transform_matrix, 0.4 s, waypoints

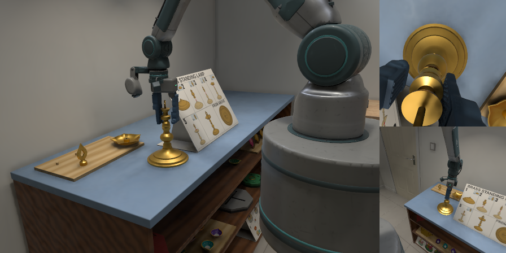R 579 16 148, 0 0 -100, 92 39 1, 42. Base. Camera -176 711 439, 64 -71 -30, -75 -66 -3
matrix: -0.392 0.920 0.004 0.579 0.920 0.392 0.004 0.016 0.002 0.005 -1.000 0.148; gripper: 0.042
base: 0.000 0.000 0.000

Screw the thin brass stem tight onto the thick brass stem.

matrix: -0.916 0.401 0.004 0.572 0.401 0.916 0.004 0.029 -0.002 0.005 -1.000 0.148
